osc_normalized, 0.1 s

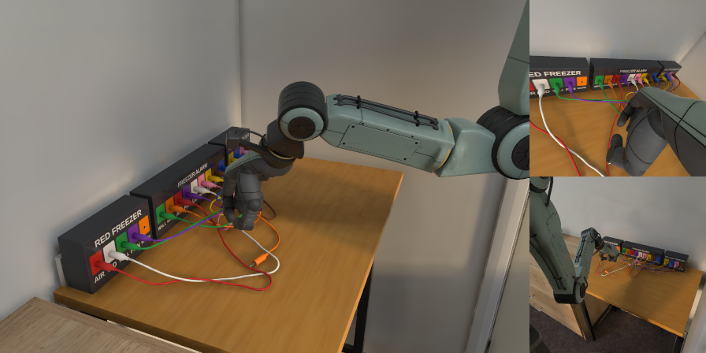R 521 204 72, 6 29 -96, 78 -61 -14, 7, tips 22 37 128, 24 75 130, 8 52 90, -13 48 80. Camera 131 798 494, 44 -80 -41, -88 -48 0

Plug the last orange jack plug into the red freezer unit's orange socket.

[-0.072, -0.048, -0.042, -0.024, -0.047, 0.120, 0.87, 0.000, 0.000, 0.000, 0.000, 0.000, 0.000, 0.000, 0.000, 0.000, 0.000, 0.000, 0.000]
